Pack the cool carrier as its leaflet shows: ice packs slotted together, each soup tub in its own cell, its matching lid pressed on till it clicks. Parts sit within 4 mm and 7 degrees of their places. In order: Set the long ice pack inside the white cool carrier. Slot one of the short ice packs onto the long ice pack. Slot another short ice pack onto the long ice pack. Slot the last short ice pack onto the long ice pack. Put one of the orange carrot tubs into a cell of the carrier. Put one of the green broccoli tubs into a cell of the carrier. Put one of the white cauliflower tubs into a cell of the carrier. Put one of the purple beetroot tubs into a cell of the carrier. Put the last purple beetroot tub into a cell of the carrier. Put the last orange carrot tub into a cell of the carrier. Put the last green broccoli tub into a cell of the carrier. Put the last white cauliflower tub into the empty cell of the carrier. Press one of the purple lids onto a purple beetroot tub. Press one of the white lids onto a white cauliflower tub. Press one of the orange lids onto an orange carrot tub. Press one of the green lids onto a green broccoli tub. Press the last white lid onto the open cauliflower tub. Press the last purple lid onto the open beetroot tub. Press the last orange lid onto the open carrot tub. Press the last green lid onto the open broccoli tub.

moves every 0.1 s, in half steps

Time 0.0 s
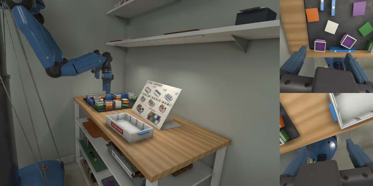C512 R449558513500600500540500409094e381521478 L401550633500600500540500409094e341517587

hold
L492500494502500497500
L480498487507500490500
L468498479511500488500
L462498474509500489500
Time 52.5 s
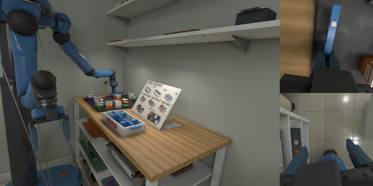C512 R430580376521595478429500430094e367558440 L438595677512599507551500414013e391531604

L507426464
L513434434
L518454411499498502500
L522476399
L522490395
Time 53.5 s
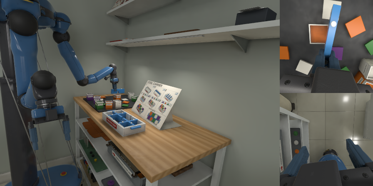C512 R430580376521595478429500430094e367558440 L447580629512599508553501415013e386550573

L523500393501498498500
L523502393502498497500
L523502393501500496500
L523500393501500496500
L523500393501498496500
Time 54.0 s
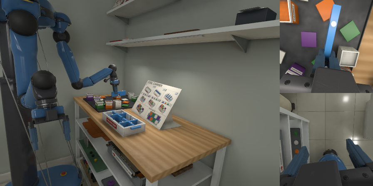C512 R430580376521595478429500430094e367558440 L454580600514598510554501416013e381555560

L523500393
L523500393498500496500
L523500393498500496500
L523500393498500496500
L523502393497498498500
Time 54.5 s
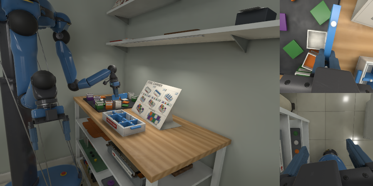C512 R430580376521595478429500430094e367558440 L460580570517598510555499416013e378556551

L523500393497498498500
L523500393
L522500392496500499500
L522500392
L523500393
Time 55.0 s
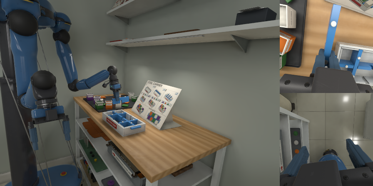C512 R430580376521595478429500430094e367558440 L465580541518598508556497417013e382555545

L523500393497498501500
L523500393496498502500
L522500392498500503500
L522500392499500504500
L521502394500500507500
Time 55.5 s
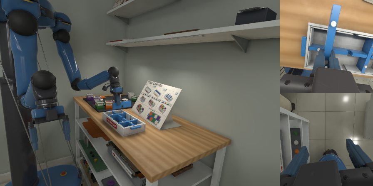C512 R430580376521595478429500430094e367558440 L471580511515599508557498418013e393551534

L521506401500500507500
L517510413
L513516434500498500500
L508522460500500500500
L504518479
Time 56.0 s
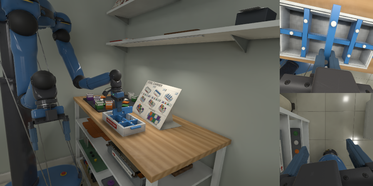C512 R430580376521595478429500430094e367558440 L475584490511599509557501418013e400545524

hold
hold
hold
hold
L499512502500498500500
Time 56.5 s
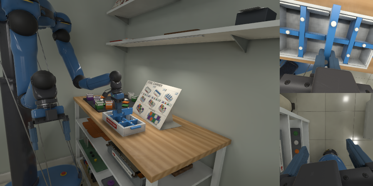C512 R430580376521595478429500430094e367558440 L475585489512599508557500418013e400545524

L497526501
L497528501
L497526501
L499526502
L500526500
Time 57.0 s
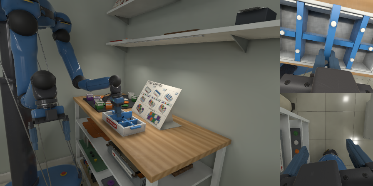C512 R430580376521595478429500430094e367558440 L475593490511599508558500418013e399545524

L500524500
L500526500
L500524500
L499522502
L500512500
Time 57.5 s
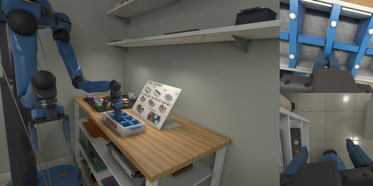C512 R430580376521595478429500430094e367558440 L475600490511599508558500418013e399546525

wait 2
L500502500500500500540
L500502500500500500540
L500502500500500500540
L500502500500500500540
L500502500500500500540
L500500500500500500540
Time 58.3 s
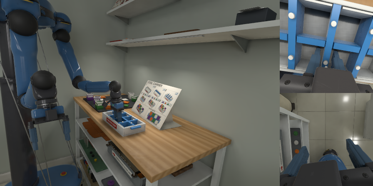C512 R430580376521595478429500430094e367558440 L475600490511599508558500418037e399546525

L498498499500500500537
hold
hold
hold
hold
hold
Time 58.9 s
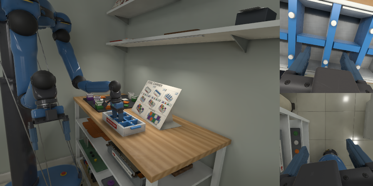C512 R430580376521595478429500430094e367558440 L474600489511599508558500418074e399546525

L501490503
L501472503
L496452509
L489436527501504498500
L480438552503506495500
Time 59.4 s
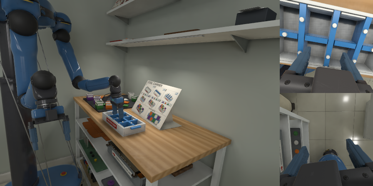C512 R430580376521595478429500430094e367558440 L474590492512599508557500418074e398547526

L471454577504508493500
L465474592506510494500
L462490600506512494500
L461498602504512493500
L461502602504510493500
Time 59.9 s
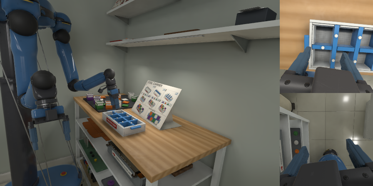C512 R430580376521595478429500430094e367558440 L465583517520598510548499413074e383554538

L462504600506510494500
L462506600507512493500
L462504600506512492500
L462504600504512493500
L462504600504510493500
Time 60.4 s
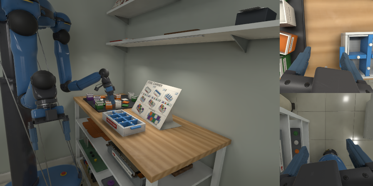C512 R430580376522595478429500430094e367558440 L454584544528595511538500408074e365558547

L461504599506510492500
L464504594506510492500
L468504584502508494500
L473502569502506497500
L480502552502504497500
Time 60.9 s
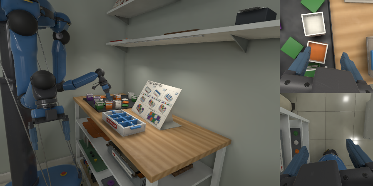C512 R430580376522595478429500430094e367558440 L445585568534593511530500405074e352558546

L489502531502502497500
L496500514
hold
hold
hold
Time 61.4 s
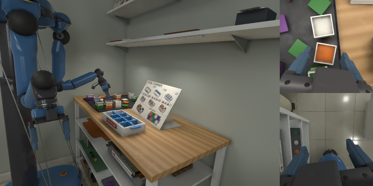C512 R430580376521595478429500430094e367558440 L444585573536593511529500404074e350558545

L500516500
L501534503
L501536503
L500530500
L498518499
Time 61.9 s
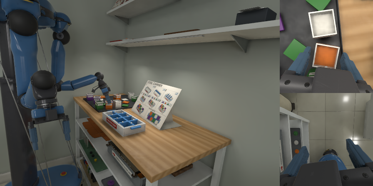C512 R430580376521595478429500430094e367558440 L444592573536593511529500404074e349558545

hold
L500500500
hold
L500500500500500500460
L500500500500500500460
L500498500500500500460
hold
L500500500500500500460
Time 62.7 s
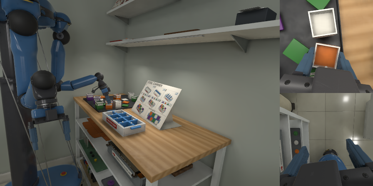C512 R430580376521595478429500430094e367558440 L444593573536593511529500404056e348558545

L500500500500500500460
L500498500500500500490
L500482500500500500490
L501460498500500500490
L506438492
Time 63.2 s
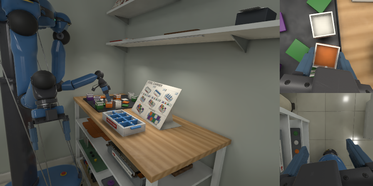C512 R430580376521595478429500430094e367558440 L444587572536593511529500404055e349558545

L512422479
L527428456500496500500
L542446434500490500500
L550466418500486500500
L552482412500484500500
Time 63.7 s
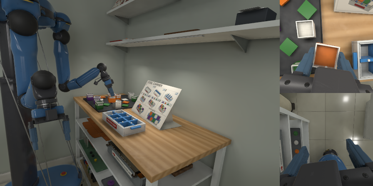C512 R430580376521595478429500430094e367558440 L454573556534593515537501407055e362558548

L553492410500484500500
L553496410498484499500
L553500410498482499500
L552502412498484499500
L547506418498486499500
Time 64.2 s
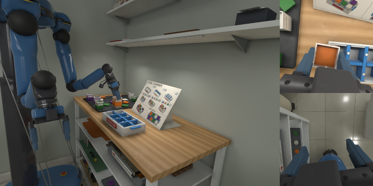C512 R430580376521595478429500430094e367558440 L468573532532593520552501415055e380556542

L541512431498488499500
L529518452498490499500
L516522472500494500500
L506514487
hold
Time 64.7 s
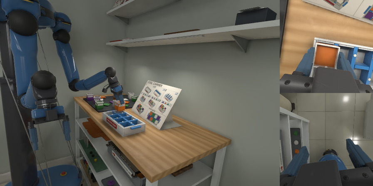C512 R430580376521595478429500430094e367558440 L474578522530593522557501418055e387553536

hold
hold
L499512502
L498524503
L498528503498500499500
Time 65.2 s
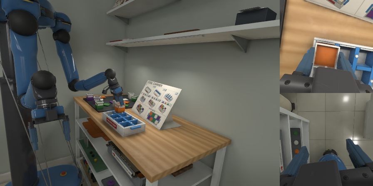C512 R430580376521595478429500430094e367558440 L473580522530593522557501418055e386554537

L497526501
L497526501
L500524500
L500524500
L500524500
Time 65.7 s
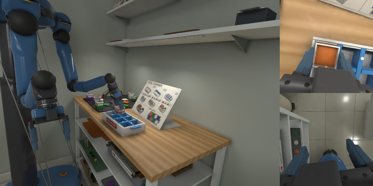C512 R430580376521595478429500430094e367558440 L473589522531593521557500418055e383554538

L500524500
L497522501
L498512499
hold
hold
L500498500500500500500
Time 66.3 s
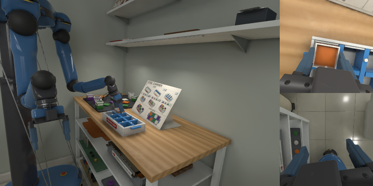C512 R430580376522595478429500430094e367558440 L473592522531593521557500418055e383555538

hold
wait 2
L500500500500500500510
L500500500500500500507
hold
hold
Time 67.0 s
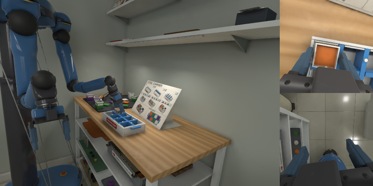C512 R430580376522595478429500430094e367558440 L473592522531593521557500418065e383555538

L499492502
L499476502
L499462512500498500500
L503452536501496498500
L506458564501494498500
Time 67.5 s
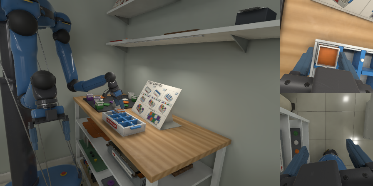C512 R430580376522595478429500430094e367558440 L474585526531592522558500419062e384554539

L508476589501492498500
L508494604501492498500
L508502607501490498500
L510502608504490498500
L508502607504490498500
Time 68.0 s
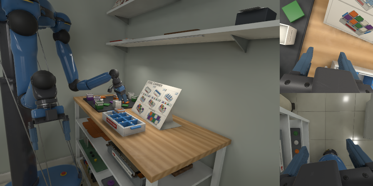C512 R430580376522595478429500430094e367558440 L476582553530592525565500424062e383555545

L511502606504490498500
L511502606504490498500
L514502605502490497500
L516502607502488497500
L518502606504488498500
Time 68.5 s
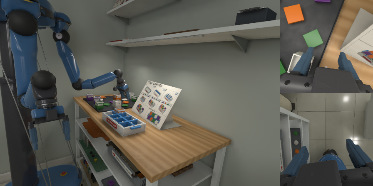C512 R430580376522595478429500430094e367558440 L480583583530591530572499431062e387554552

L521502605504490498500
L522502604504490498500
L525502603504490498500
L528502603504490498500
L529502604504490498500
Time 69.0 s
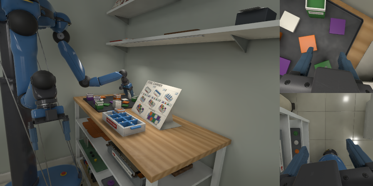C512 R430580376522595478429500430094e367558440 L486584612528589535578500438062e397548563

L532502603504490498500
L534502600502490497500
L535502595502492497500
L532500586504492498500
L527500571503494499500
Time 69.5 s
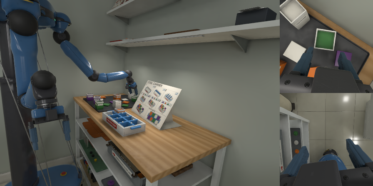C512 R430580376522595478429500430094e367558440 L495585639526588540584500445062e410537577

L522498553501496498500
L517498533501498498500
L508498513
hold
hold
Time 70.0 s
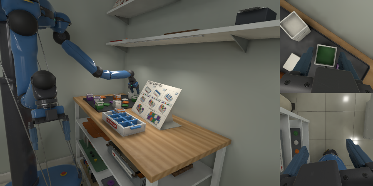C512 R430580376521595478429500430094e367558440 L499585647526588541585500447062e415530582

hold
L503516499500500500511
L503532499
L503534499
L501530498
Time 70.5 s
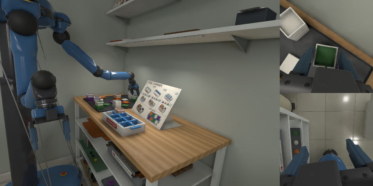C512 R430580376521595478429500430094e367558440 L499590647526588541585500447068e416529582

L498518499
hold
hold
hold
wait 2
L500500500500498500460
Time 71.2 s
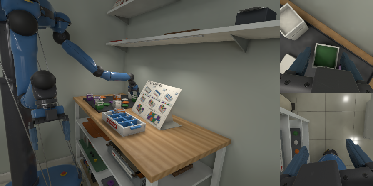C512 R430580376521595478429500430094e367558440 L499593647526588541585500447073e416529582

L500500500500498500460
L500498500500500500460
L500498500500500500460
L500500500500500500460
L500500500500500500490
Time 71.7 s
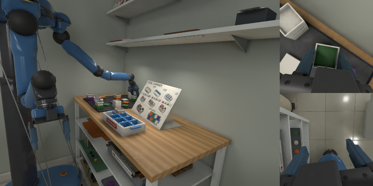C512 R430580376522595478429500430094e367558440 L499593647525588541585500447055e417528582

L500490500500500500490
L500470500500502500490
L501446498
L499424494500502500500
L494414477501506498500
